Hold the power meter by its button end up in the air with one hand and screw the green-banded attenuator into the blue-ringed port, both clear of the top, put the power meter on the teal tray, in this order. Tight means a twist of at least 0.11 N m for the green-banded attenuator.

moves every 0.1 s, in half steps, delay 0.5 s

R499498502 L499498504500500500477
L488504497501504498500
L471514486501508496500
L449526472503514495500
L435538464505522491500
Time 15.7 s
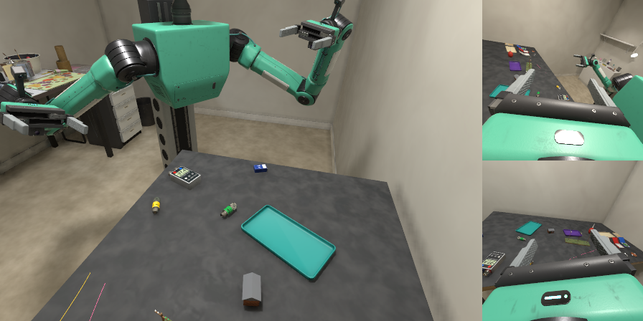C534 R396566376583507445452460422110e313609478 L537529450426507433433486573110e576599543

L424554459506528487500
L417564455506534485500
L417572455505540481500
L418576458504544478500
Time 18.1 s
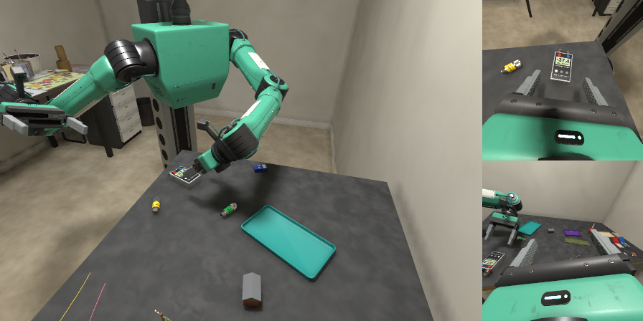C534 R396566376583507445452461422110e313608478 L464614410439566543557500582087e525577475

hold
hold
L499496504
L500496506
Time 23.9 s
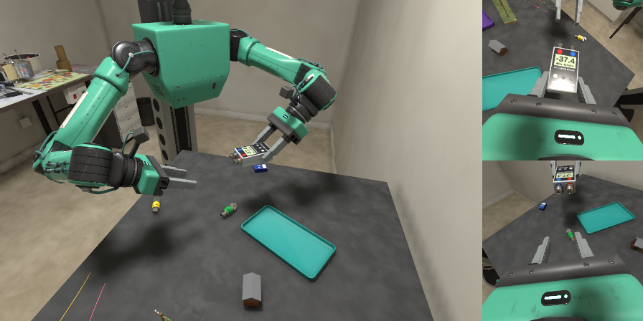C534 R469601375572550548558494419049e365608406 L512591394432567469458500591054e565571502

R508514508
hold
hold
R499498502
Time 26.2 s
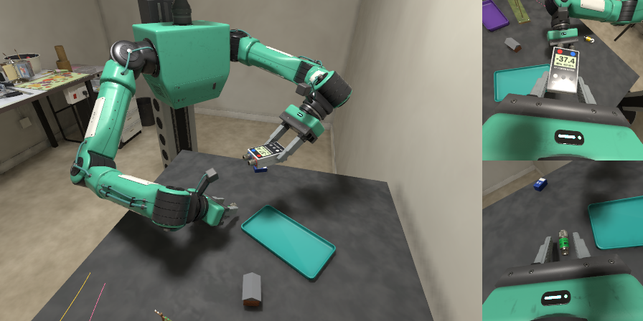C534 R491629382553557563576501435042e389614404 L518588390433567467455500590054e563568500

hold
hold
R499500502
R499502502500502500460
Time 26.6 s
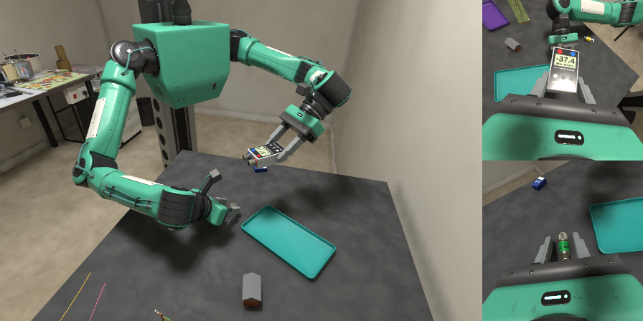C534 R492630384553557562576500435042e389615404 L518588390433567467455500590054e563568500

R499500502500502500460
R499498502500500500461
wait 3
R501494502
R501484502
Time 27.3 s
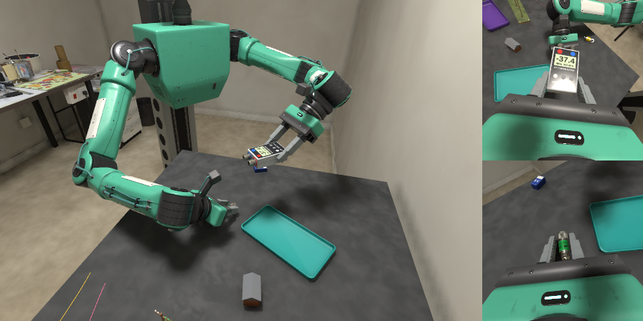C534 R492631384554557562576500435020e389616405 L518588390433567467455500590054e563568499

R499470502500502500500
R496448499500506500500
R491426495500512500500
R484404490501522498500
R476388481501530498500
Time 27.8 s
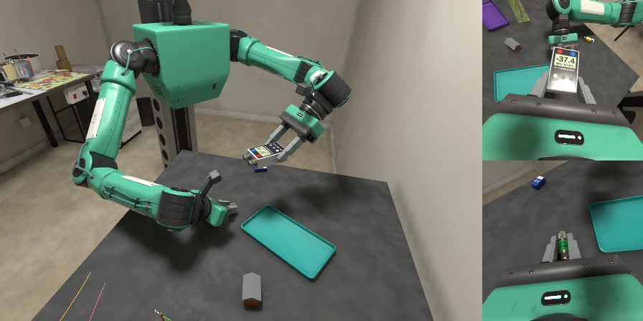C534 R492630384553557562576500435020e389615405 L518588390433567467455500590054e563568499

R467384477500536500500
R465388474500536500500
R486404484500530500500
R509424498500522500500
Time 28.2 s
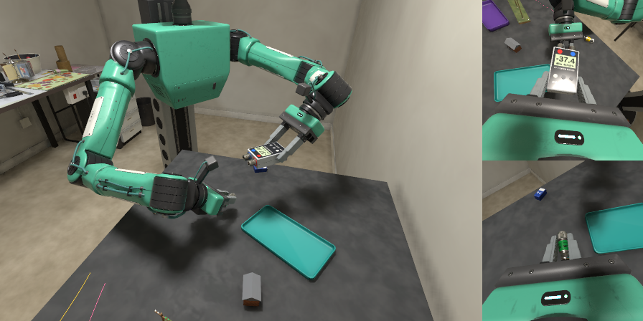C534 R491618383557557559571500430020e387613403 L518588390433567467455500590054e563568499

R528454512
R535478518
R528494518501500498500
R519496513
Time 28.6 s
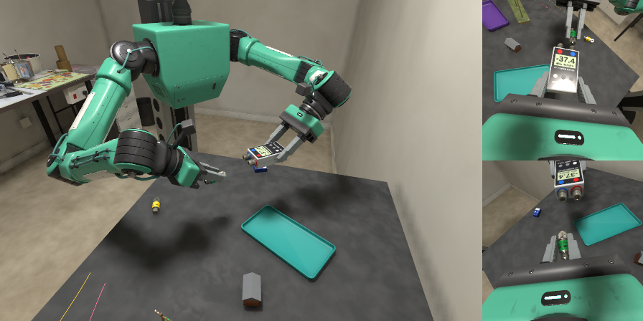C534 R484595377570557542551500414020e377606400 L518588390433567467455500590054e563568500

L499496504
hold
hold
R511500507
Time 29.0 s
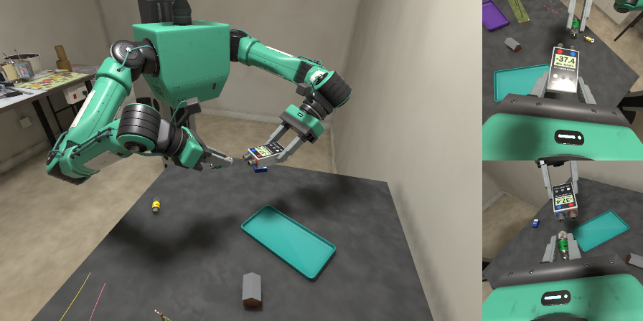C534 R490587379573557537545500411020e380603398 L518588390433567467455500590054e563568500

R522500512
R524498512
R516498510498502499500
R509496506
hold
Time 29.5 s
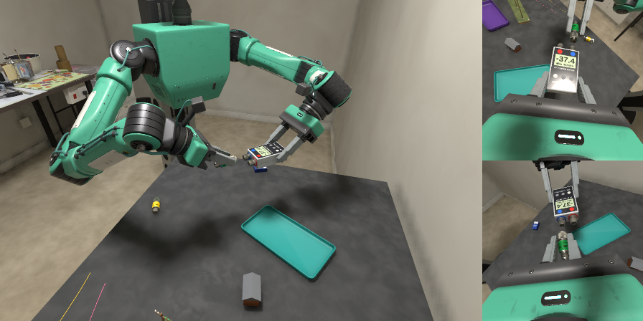C534 R492587380573557537545500411020e381604398 L518588390433567467456500590054e563568499

hold
hold
R501498504500498500500
R503498505
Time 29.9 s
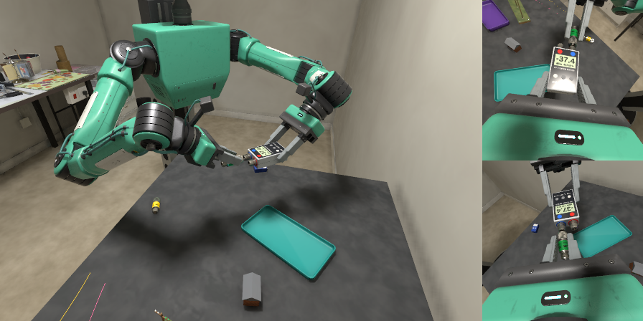C534 R496587381573557537545500411020e384604397 L518588390433567467455500590054e563568500

R505498505
R506498508
R508496508
R508496508 L499496504498498501500
R505498505
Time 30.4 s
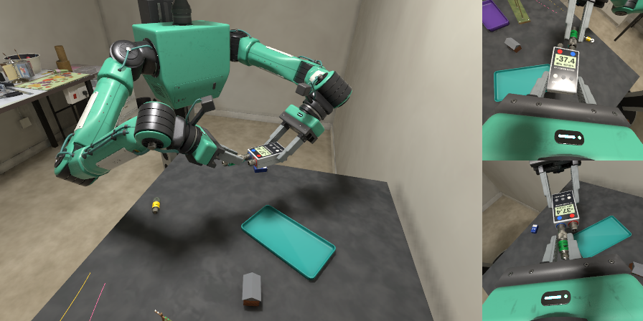C534 R496587382573557537545500411020e385604397 L518588390433567467455500590054e563568500

hold
hold
L498496501
R501498504504500501500
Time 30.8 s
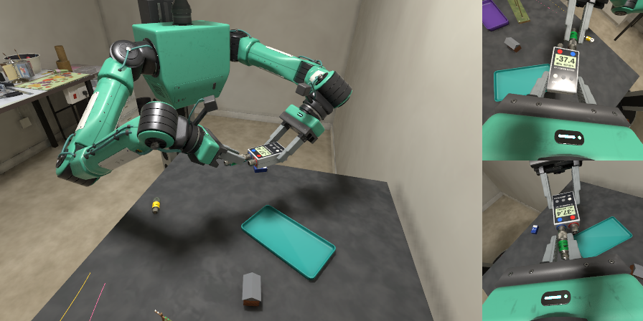C534 R498587382573557537545500411020e386604397 L518588390433567467456500590054e563568499

R501498504515500506500
R501498504527500514500
R503498505535500518500
R503498505535500518500
R501498504535500518500
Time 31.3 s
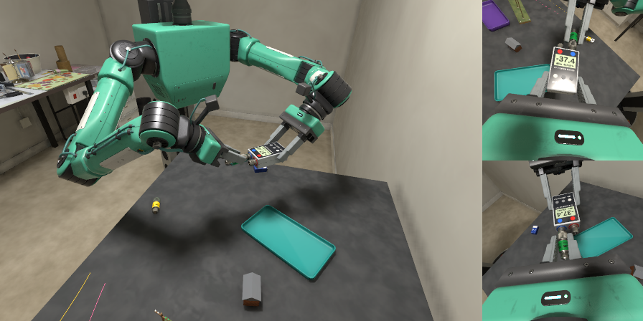C534 R498587383573557537545500411020e386604397 L518588390434567467455500589054e564568500

R501498504537500518500
R501498504537500518500
R501498504535500518500
R500498506535498518500
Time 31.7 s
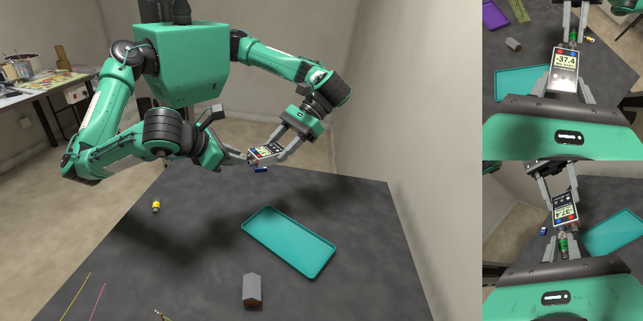C534 R498587383567555549545522413020e390603396 L518588390434567467455500589054e564568500

R500498506537498518500
R500498506537498518500e515482491
R500498506535498518500e502470486
R500498506534500519500e498468485
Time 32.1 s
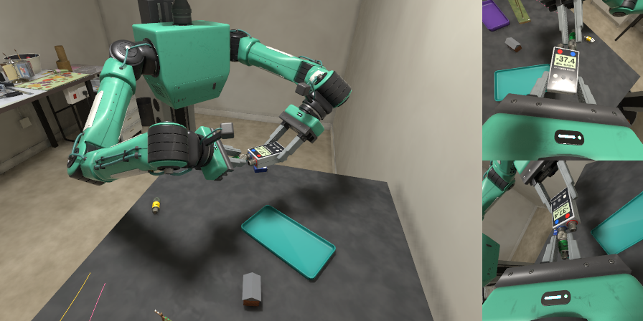C534 R498587382561550561541546421020e395602395 L518588390434567467455500589054e564568500

R498498506533500517500e500470485
R495498503522500512500
R491498502
R493498502
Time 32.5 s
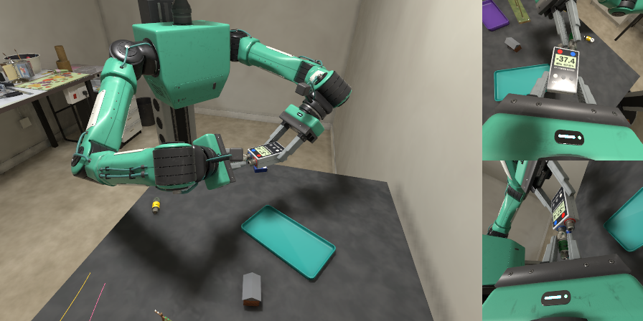C534 R498588382555540574534570437020e399600394 L518588390434567467455500589054e564568500

hold
hold
hold
R499498504
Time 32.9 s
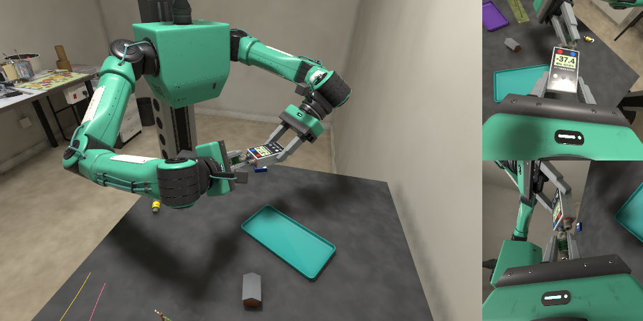C534 R498588382550529581525585454020e398594392 L518588390433567467456500590054e564568500

R501498504500498500514
hold
R501498504500500500500
hold
R499498504499502498500
R499498504497508489500
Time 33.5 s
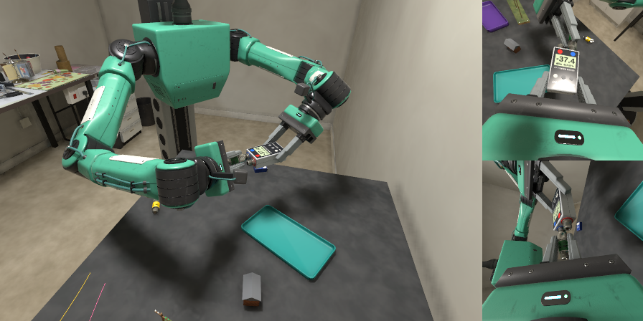C534 R497588382550529581525585454020e397594392 L518588390433567467456500590054e564568500

R499496504495516480500
R499496504492522475500
R499498504493522473500
R500498506493522473500
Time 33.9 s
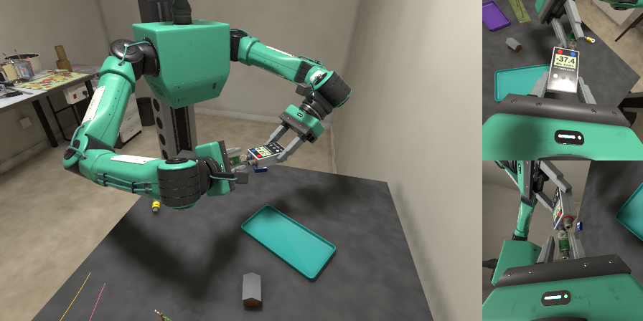C534 R498588382550529582525586455034e398594392 L518588390434567466455500589054e564568500

R501498504494522476500
R501496504494522476500
R501496504493520473500
R500498506493520473500
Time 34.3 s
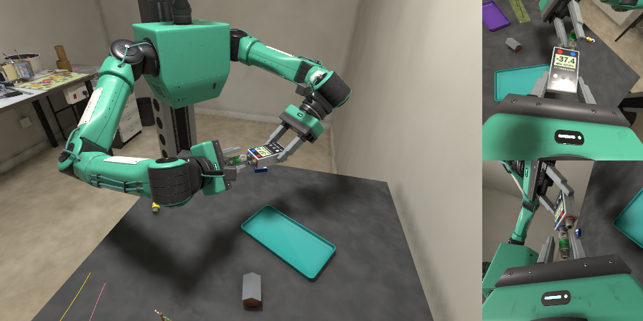C534 R498588383561525575530580449034e391599394 L518588390434567466455500589054e564568500

R500498506493522473500
R499498504495522474500
R499496504494520476500
R501496504496512484500e491522518
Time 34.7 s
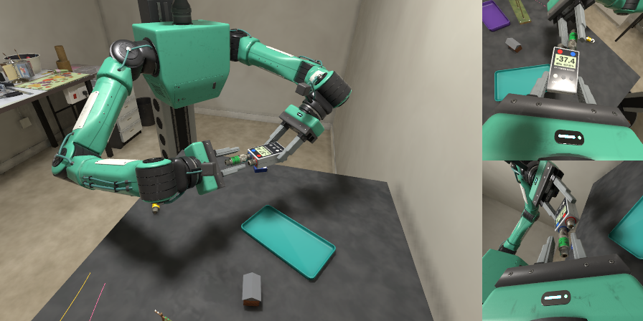C534 R498588383575517564535573441034e382605399 L518588390434567466455500589054e564568500

hold
hold
R499498502500500500500
R499498502493500496500
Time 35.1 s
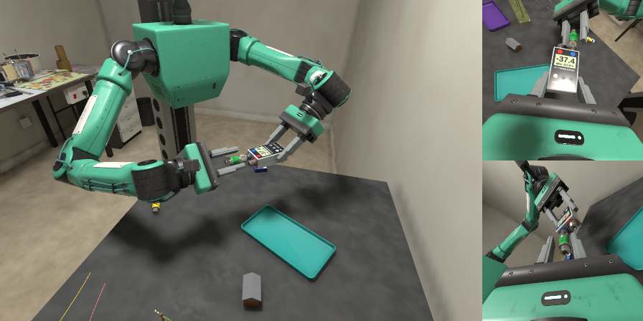C534 R498588383587503549538561430034e376613406 L518588390434567466455500589054e564568500

R504500501456500480500
R506502500417498461500
R504500499397500450500
R502498501396500447500
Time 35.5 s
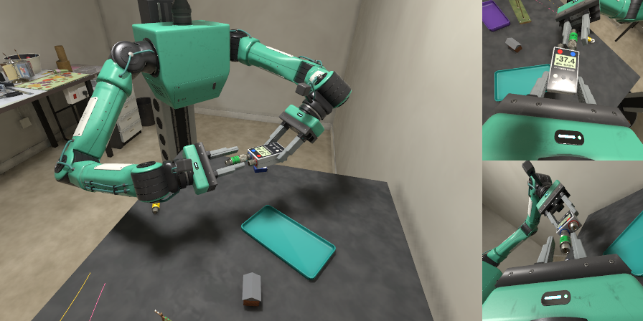C534 R498587383590497544538557427034e374616408 L518588390434567466455500589054e564568500

R501498504396500447500
R501498504396500447500
R501498504397500446500
R501496502397500446500
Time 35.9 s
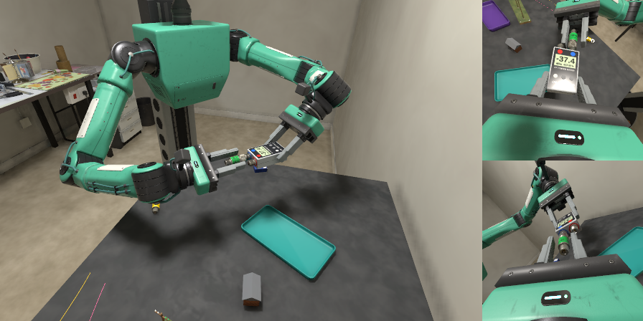C534 R498588383589498545544526414034e377619409 L518588390434567466455500589054e564568500

R501496502396502447500
R499496502396502447500
R499498504396500447500
R501498504396500447500
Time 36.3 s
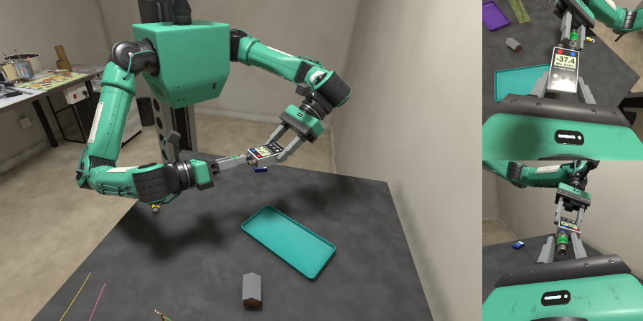C534 R498588383589499545537444426034e384625414 L518588390434567466455500589054e564568500

R501498504396500447500
R501496504396500447500
R499496502396500447500
R499498502396500447500
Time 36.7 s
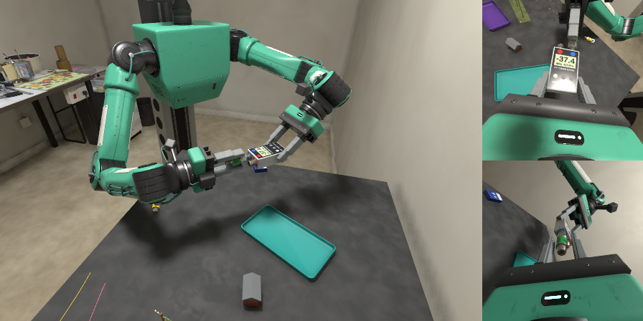C534 R498588382589499545504401489034e391629418 L518588390434567466455500589054e564568500

R499498502397500446500
R501498502397500446500
R501496504396500447500
R501496504396502447500
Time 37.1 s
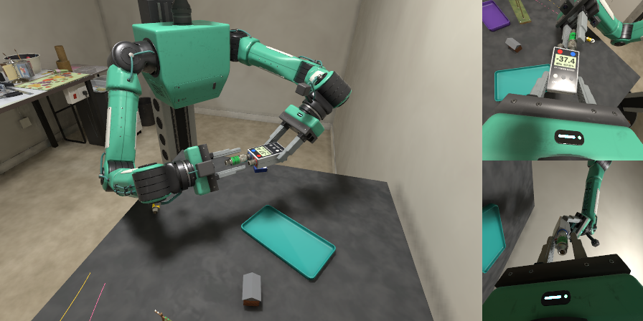C534 R498588383589499545469426560034e397632421 L518588390434567466455500589054e564568500

R499496502397502446500
R499498502397500446500
R501498502396500447500
R503498505396500447500
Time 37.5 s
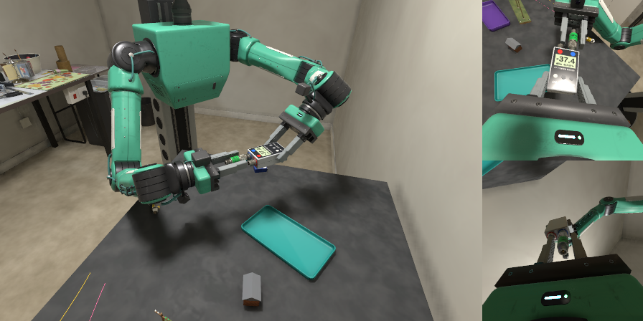C534 R498588382589499546454503589034e402634423 L518588390434567466455500589054e564568500

R507500506396500447500
R513502507405500452466
R516502508440498468500
R518502511478498488500
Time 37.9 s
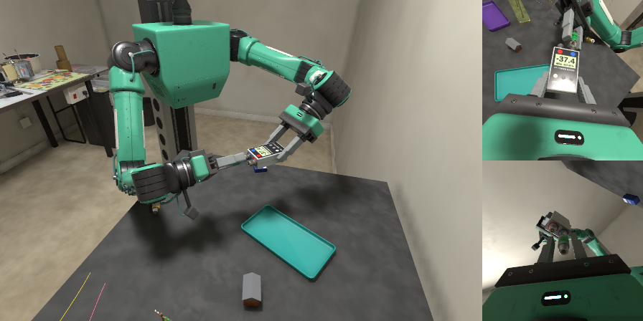C534 R498588382589499545469570564034e405635425 L518588390434567466455500589054e564568500

R510502503516500510500 L508502500
L508502500
hold
hold
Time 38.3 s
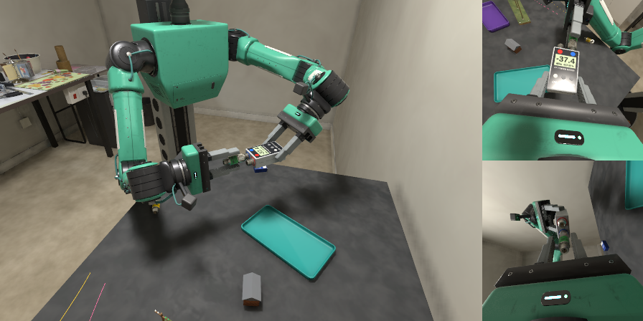C534 R496587381590500544507599487034e408635426 L517588390434567466455500589054e564568500

L501500498
R502502499500500500500e489498495 L499500498
Re480496490
R499500498e502500501 L497500497
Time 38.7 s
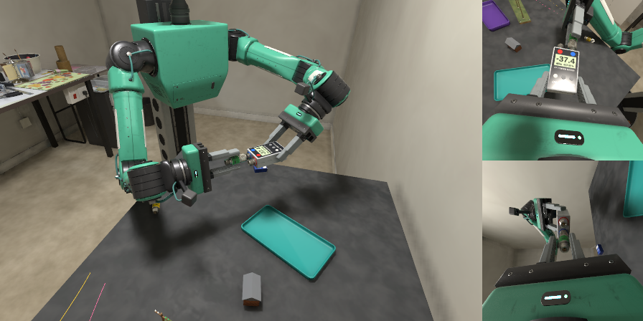C534 R496588382590500544507598484028e408635426 L518588390434567466455500589054e564569500

R490498497 L488498497
R496498501 L494496500
R505494503e502494501 L501494502e497490497
R505478505e504478501 L503478505e499476498
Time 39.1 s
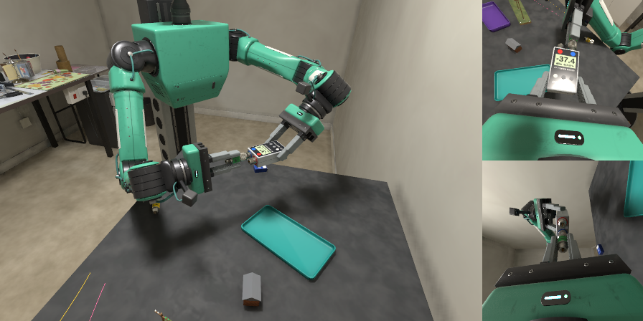C534 R497588382590500544507599485020e407635426 L518588390433566466455500589054e564569500

R505458505e502462499 L503458505e499460498
R502444509e503452495 L500444508e497452497
R498440506e503450495 L497440505e495450495
R499446504e503452495 L497446503e493452494
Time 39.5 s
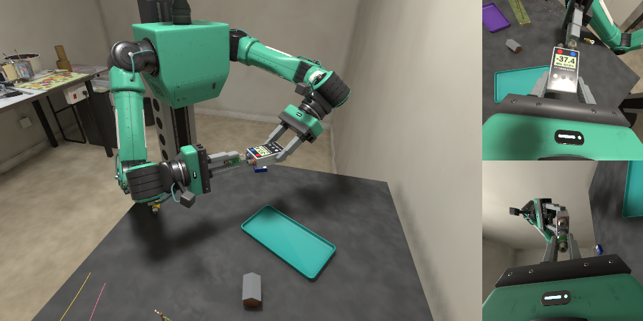C534 R496588381590500544507598484019e407635425 L518588389433566466455500589054e563569499

R501456502e503456497 L499456502e495458495
R505462503e504458499 L501462502e495462497
R503460505e504456499 L501460504e495460495
R503456505e502454499 L499456504e495458495
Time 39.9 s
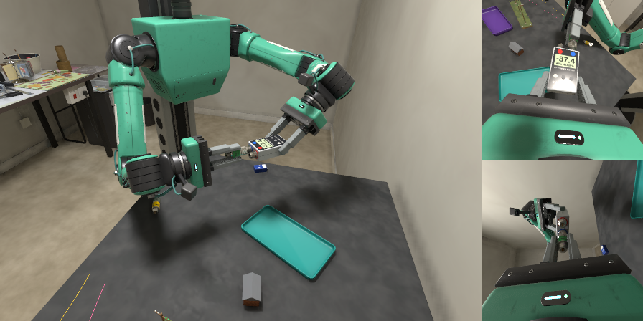C534 R497581381590500544507599485019e407629425 L518581390433566466455500589054e564561500

R501460504e502456501 L499460504e495460495
R501472504e501462502 L499472504e495468495
hold
hold
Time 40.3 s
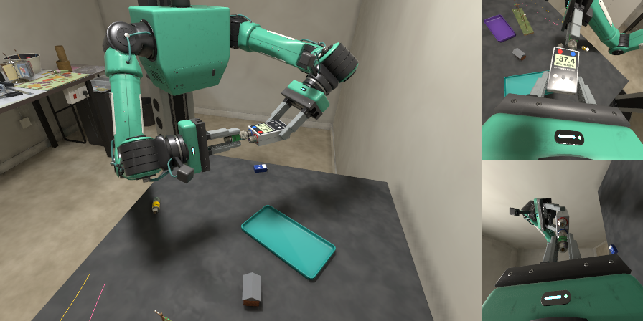C534 R496571381590500544508599485019e407619425 L518571389433566466455500589054e564552500

hold
hold
hold
R501496504500500500514
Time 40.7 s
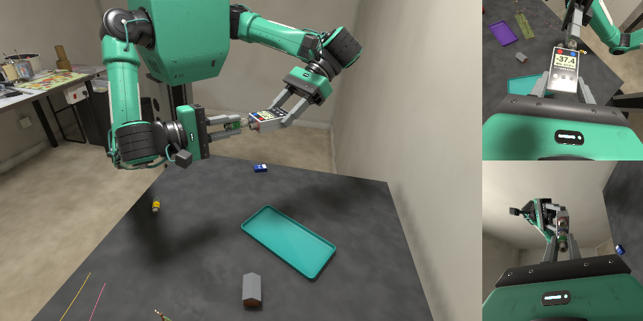C534 R496563381590500544508599485019e407611426 L518563390433566466455500589054e564544500

hold
hold
hold
R501498504494500498500
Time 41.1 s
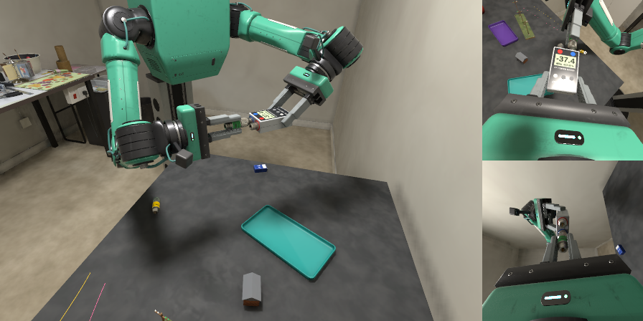C534 R497563381590500544507599485019e407610426 L518563390433566466455500589054e564543500

R508496510482498491500
R511496513471496484500
R510498511465498482500
R503498505469500484466e523502508
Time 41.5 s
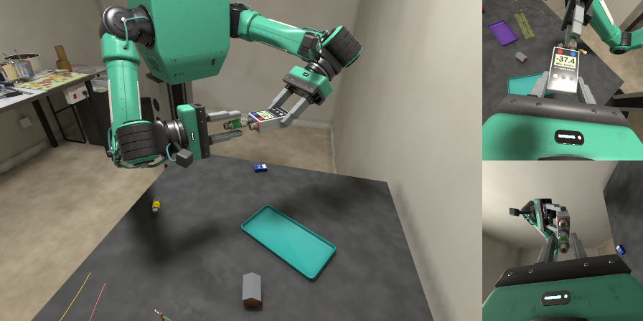C534 R497563381590500544508599485033e407610426 L518563390434567466455500589054e564543500

R499498504482500491500
hold
R499498504498500499500
R499496504513500506500
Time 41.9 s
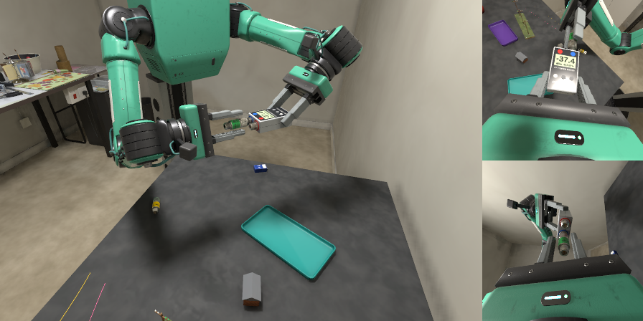C534 R498563382589500546515594471033e409610426 L518563390434567466455500589054e564543500

R499496504551500526500
R501496504585500545500
R499498504600500551500
R499498504604500553500 L499498502
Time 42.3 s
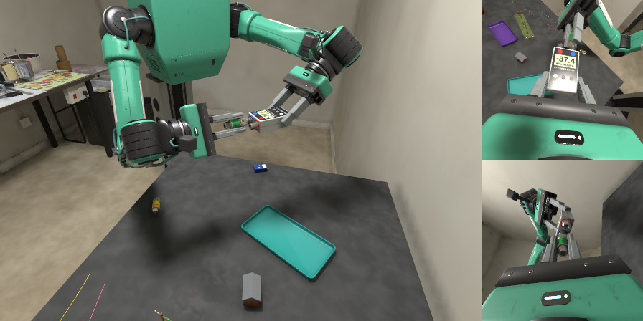C534 R499563383589500545520589460020e411611428 L518563390433566466455500589054e564543500

R499496504604500553500
R499494504603500554500
R501496504603500554500e494496492
R501496504604500553500
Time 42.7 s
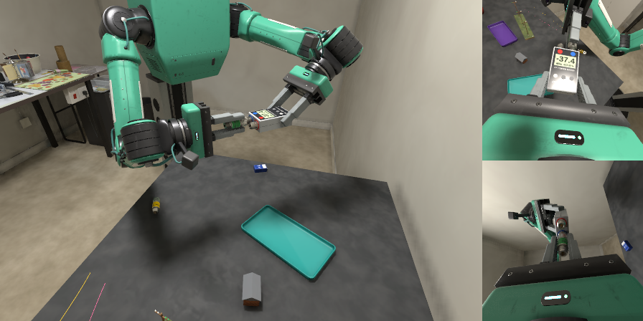C534 R499563383589500545499600502020e410611427 L518563390433566466455500589054e564543500

R501496504604500553500
R499496502604500553500
R499496502604500553500
R499496502604500553500
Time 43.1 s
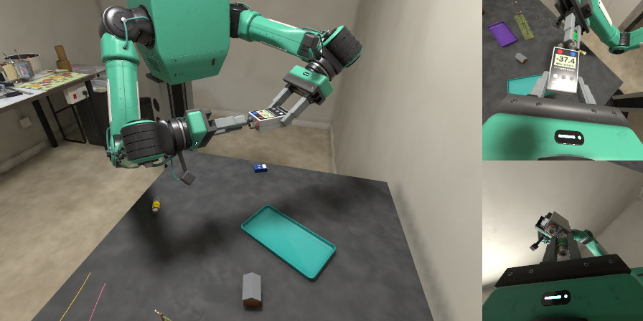C534 R498563383589500545465563569020e406610425 L518563390433566466455500589054e564543500

R501496504603502554500
R501496504603502554500
R499496502604502553500
R499496502604502553500
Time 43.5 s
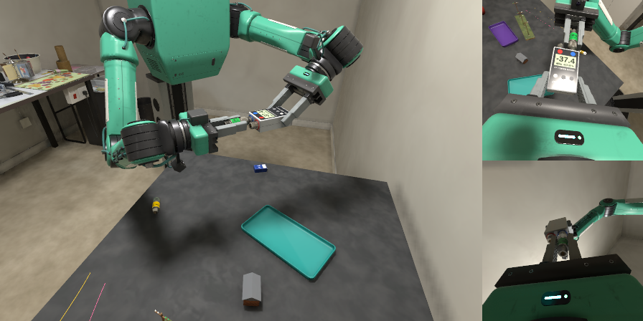C534 R498563383589500546455483588020e404609424 L518563389433566466455500589054e564543500

R499496502604502553500
R499498502604502553500
R499498502604500553500
R501498502603500554500
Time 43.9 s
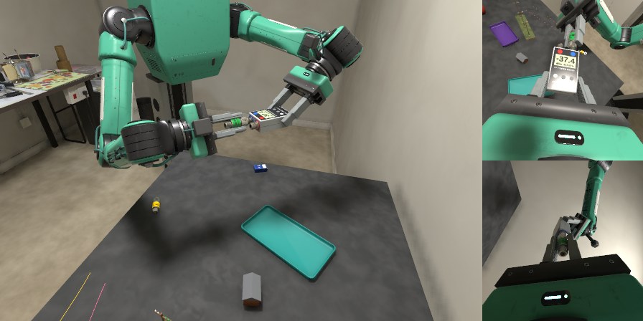C534 R498563383589500546476414545020e399608422 L518563389433566466454500589054e564544500

R501498502603502554500
R499498502603502554500
R499498502603502554500
R499498502603502554500
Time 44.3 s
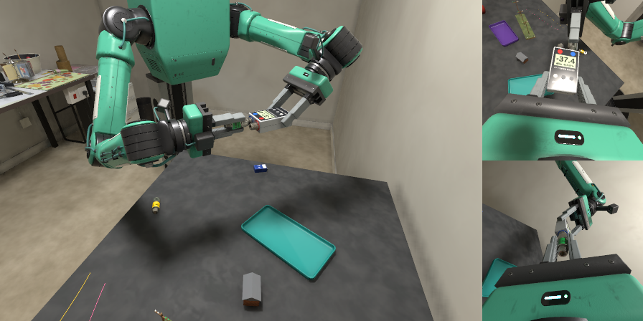C534 R498563383589499545514405472020e394606419 L518563389434566466454500589054e564543500

R499498504603500554500
R499498504603500554500
R499498504603500554500
R499500504590500549500
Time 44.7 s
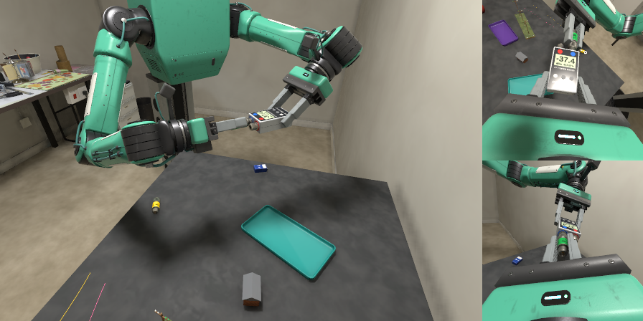C534 R499563383589499545540452421020e388602416 L518563389434567466454500589054e564543500

R499500504552500528500
hold
R499498504501500502500
hold
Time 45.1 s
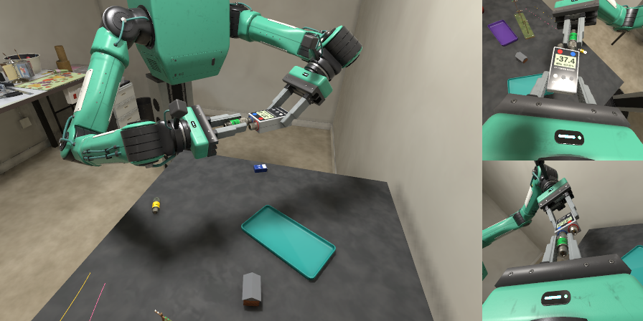C534 R499563383589499545541546421020e382598412 L518563390434567466455500589054e564543500

hold
R499498504500500500514
hold
hold
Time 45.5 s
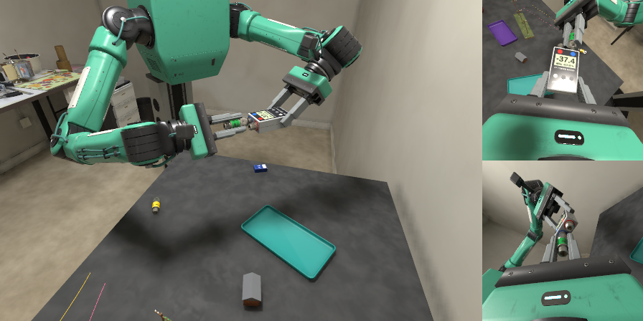C534 R499563382589499545530575441020e379594410 L518564390434567467455500589054e564543500

hold
R501498504487500494500
R499498504449500474500
R499496504414500456500
R501496502402500449500
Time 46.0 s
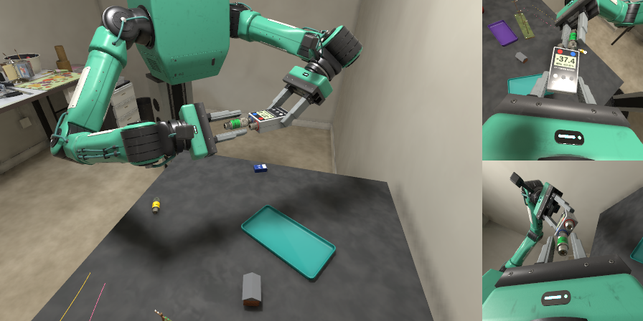C534 R498563383589499545530575442034e378594410 L518563389434567466455500589054e564543500

R501496502400500449500
R499498504398500448500
R499498504398500448500
R501498504398500448500
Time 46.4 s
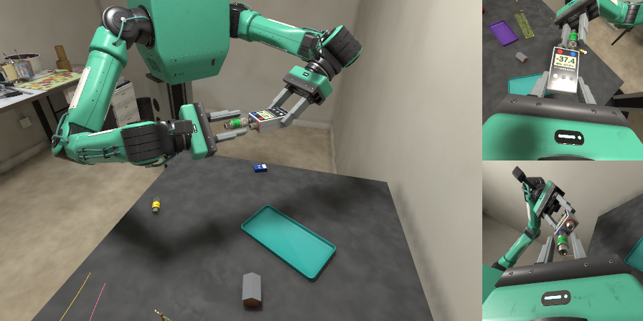C534 R498563383589500545535563431034e379596411 L518563389434567466455500589054e564543500

R501498502398500448500
R501496502398498448500
R501496504400498449500
R501496504400500449500
